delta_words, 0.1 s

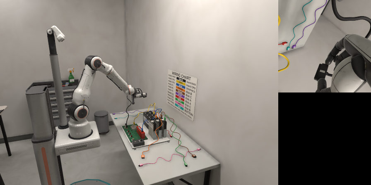R 47 542 1665, 84 19 51, -54 40 74, 28, tips 23 32 155, 23 99 157, 9 64 89, -14 61 79, -31 60 72. Base. Camera 814, 0 29 96, 100 1 0

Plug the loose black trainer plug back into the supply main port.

R right 11 down 2 near 21 tipaway 7 cw 5 tipleft 8 close 15t501520492i503481492m500500500r500500500l500500500 B500500500
